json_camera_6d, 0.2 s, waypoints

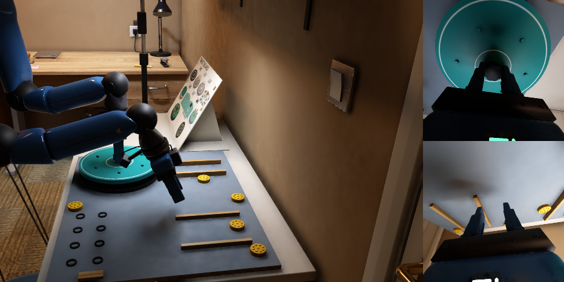R -90 134 1054, 34 84 43, -17 -39 90, 43. L -281 46 1226, -4 92 39, -22 -39 90, 37. Base. Camera 1388, 4 -92 -39
{"right": {"position": [-0.090, 0.134, 1.054], "rotation": [-0.923, 0.385, -0.011, -0.174, -0.390, 0.904], "gripper": 0.043}, "left": {"position": [-0.281, 0.046, 1.226], "rotation": [-0.976, 0.048, -0.214, -0.216, -0.390, 0.895], "gripper": 0.037}, "base": [0.000, 0.000, 0.000]}

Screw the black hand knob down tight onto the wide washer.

{"right": {"position": [-0.090, 0.134, 1.055], "rotation": [-0.923, 0.385, -0.012, -0.174, -0.390, 0.904], "gripper": 0.043}, "left": {"position": [-0.281, 0.046, 1.227], "rotation": [-0.973, -0.131, 0.190, 0.225, -0.369, 0.902], "gripper": 0.034}, "base": [0.000, 0.000, 0.000]}
